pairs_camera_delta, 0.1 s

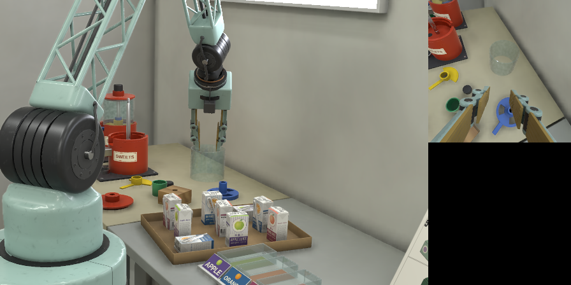R -18 -3 1989, -3 71 71, 100 3 1, 48. Base. Camera 625, 3 -97 -23

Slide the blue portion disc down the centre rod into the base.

position x=+12 y=+14 z=-6 rotation rx=+1.4 ry=+1.0 rz=+0.3 | base forward=+0 left=+0 turn_left=+0.0
